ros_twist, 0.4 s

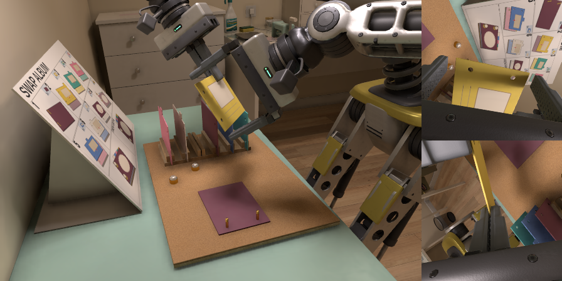R 480 79 224, -41 40 -82, 70 -44 -56, 1. L 503 167 203, 70 -44 -57, 41 -40 82, 110. Base. Camera 651 676 404, -23 -86 -45, -96 28 -5

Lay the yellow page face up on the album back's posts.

right_twist: {linear: {x: 0.000, y: 0.000, z: 0.000}, angular: {x: 0.00, y: 0.00, z: 0.00}}
right_gripper: {position: 0.000}
left_twist: {linear: {x: 0.003, y: -0.003, z: -0.001}, angular: {x: 0.00, y: 0.00, z: 0.00}}
left_gripper: {position: 0.089}
cmd_vel: {linear: {x: 0.000, y: 0.000}, angular: {z: 0.000}}
